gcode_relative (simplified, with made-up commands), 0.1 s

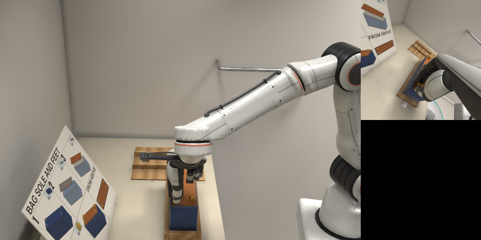R 566 103 140, 0 0 -100, 23 -97 0, 13, tips 21 49 176, 33 81 178, 8 86 178, -14 57 88, -30 57 79. Base. Camera 431 1058 862, 12 -89 -45, -99 -16 4

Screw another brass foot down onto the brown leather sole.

G91 G1 X-0.3 Y0.2 Z0.4 A-0.2 B0.0 C10.9 S8.6
M100 (index) 0.1 -2.9 0.0
M100 (middle) 0.5 -2.6 0.0
M100 (ring) 0.0 0.0 3.0
M100 (little) -0.2 -1.0 2.4
